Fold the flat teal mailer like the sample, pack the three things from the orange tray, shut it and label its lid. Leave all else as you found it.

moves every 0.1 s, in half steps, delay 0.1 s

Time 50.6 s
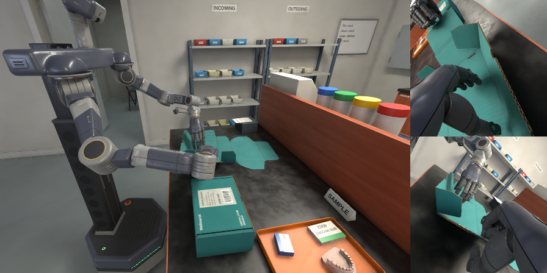C526 R500608404504589545506454589004t517523607i521542563m506544575r490540567l479539560e424571362 L487620476505600500488500599081t523501625i524408627m504401625r488400622l472401605e432579559

R488420487471506503500 L519416527500494506500t493505499i498493499e524456510
R493420512471508503500 L531438545498488504500t495503499e509468515
R498426532472508504500 L542460565499484502500e499478519
R506446554477508503500 L547474576500484500500e493482521
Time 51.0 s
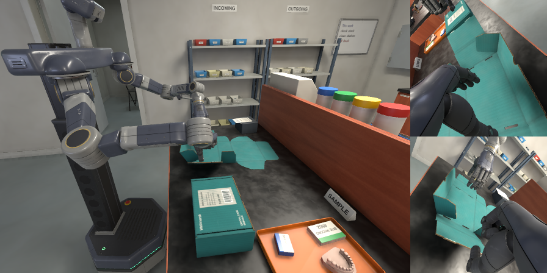C526 R498591401503597526511474596004t517523607i521542563m506544575r490540567l479539560e422560355 L492603483500600500481500598089t516505624i522401625m504401625r488400622l472401605e437570562

R511466574481508503500 L545478575500484500500e494482519
R511478583484506502500 L545480575500484500500e496484516
R511484583487506501500 L545478575500484500500e498482514
R511486583489508500500 L545478575500484500500e499480513
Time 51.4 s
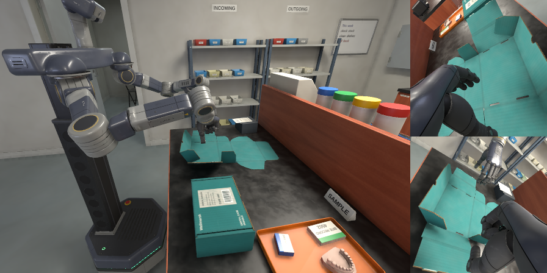C526 R501584416502599511517489598004t517523607i521542563m506544575r490540567l479539560e428552356 L503598500500600499469501595089t515505624i522401625m504401625r488400622l472401605e435566567

R511486578491506501500 L541480569501486498500e503480508
R506492548 L524488542501490498500
R500498515498502499500 L505496513500496500500
L498500499
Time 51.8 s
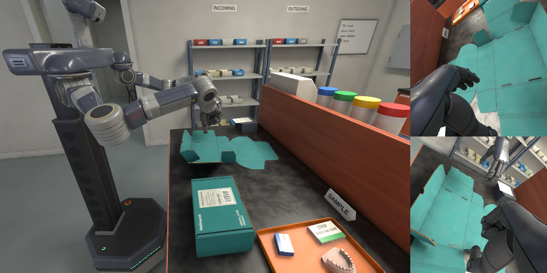C526 R503582429501600505520495598004t517523607i521542563m506544575r490540567l479539560e436547361 L510595512500600499460501592089t515505624i522401625m504401625r488400622l472401605e435562569

hold
hold
hold
R496498500 L497502501
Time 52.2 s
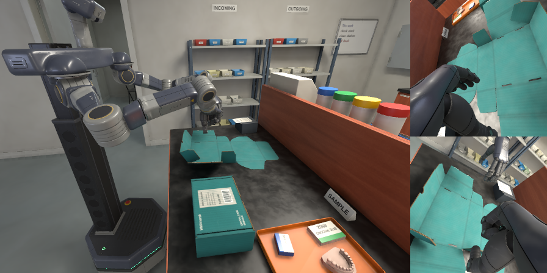C526 R503582429502600505521495598004t517523607i521542563m506544575r490540567l479539560e436547361 L510595512500600499460501592089t515505624i522401625m504401625r488400622l472401605e435562569

hold
L496500500
hold
hold
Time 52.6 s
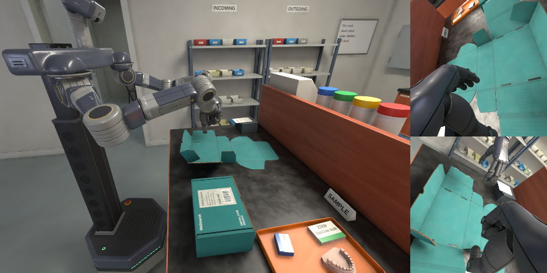C526 R503582429502600505521495598004t517523607i521542563m506544575r490540567l479539560e435547361 L510595512500600499460501592089t515505624i522401625m504401625r488400622l472401605e435562569

hold
Rt499500501i499498504m500500501
Rt500495508i499494525m500501511
Rt500483516i501513553m499513534
Rt499473516i503552557m499544547
Rt499474509i504570533m501557537
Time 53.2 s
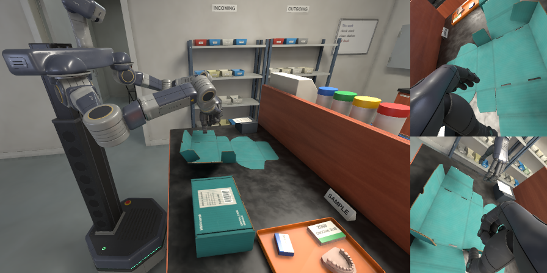C526 R503582429502600505521495598008t517518616i520536591m506545589r490540567l479539560e435547361 L510595512500600499460501592089t515505624i522401625m504401625r488400622l472401605e435562569

Rt499480500m501543515
Rm501525501
hold
hold
